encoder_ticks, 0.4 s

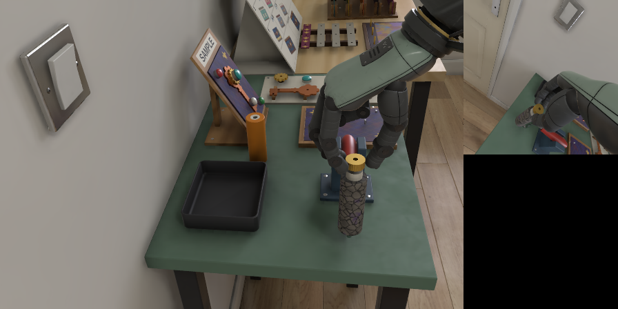R joints -6 5 109 -5 -77 8, 601 56 169, 0 1 -100, 100 -4 0, 22, tips 20 36 149, 31 76 150, 8 78 150, -14 51 69. Torso joints 782. Base. Camera 688 538 530, 13 -80 -58, -99 -9 -10
1983,2102,3289,1995,1172,2135,22,20,36,149,31,76,150,8,78,150,-14,51,69,782,0,0,2048

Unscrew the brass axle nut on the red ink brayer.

1879,2135,3246,1745,1066,2541,23,19,36,149,31,77,150,8,77,150,-14,51,69,782,0,0,2048
